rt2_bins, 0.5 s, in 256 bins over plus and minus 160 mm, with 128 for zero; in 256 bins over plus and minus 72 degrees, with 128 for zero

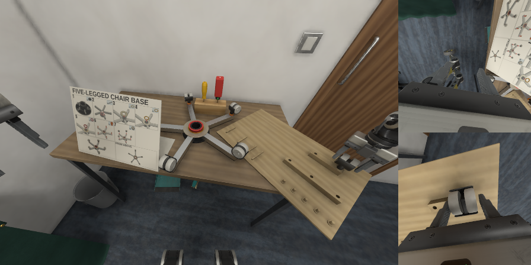R 404 -590 65, -3 5 -100, -83 -56 0, 64. L 271 362 307, -1 -1 -100, 91 -40 0, 62. Base. Head 0 46. Camera 120 0 530, 69 0 -72, 0 -100 0

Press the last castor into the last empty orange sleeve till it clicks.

0 128 128 127 128 128 128 199 128 128 128 128 128 128 111 128 128 128 128 128
